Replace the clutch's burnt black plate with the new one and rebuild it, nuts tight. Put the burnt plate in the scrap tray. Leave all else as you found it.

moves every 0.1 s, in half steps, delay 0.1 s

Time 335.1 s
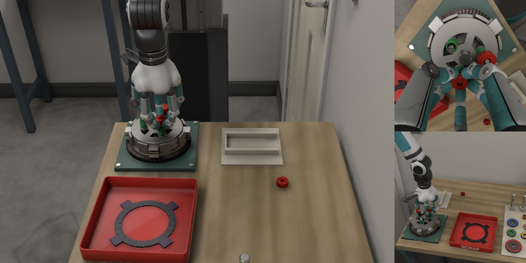C537 R470654472500600500596500472020t500482646i517494646m511514646r490515646l482494646e472504525

R497496503500604500500
R497496503500604500500
R497496503500604500500
R497496503500604500500
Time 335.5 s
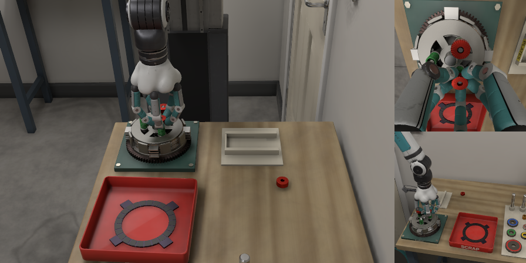C537 R470654472500600500539500408020t500482646i517494646m511514646r490515646l482494646e472504525

R497496503500604500500
R497496503500604500500
R497496503501604499500
R497496503501604499500
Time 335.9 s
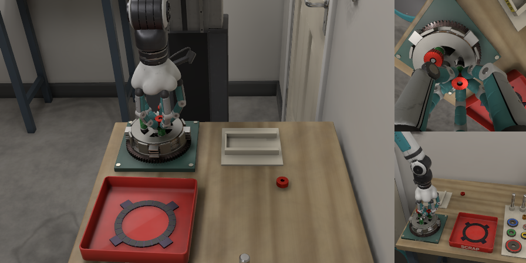C537 R470654472500600500461500408020t500482646i517494646m511514646r490515646l482494646e472504525

R498496504500604500500
R498496504500604500500
R498496504500604500500t500515491i480508487m484482486r511480487l521508486
R498496504500604500500
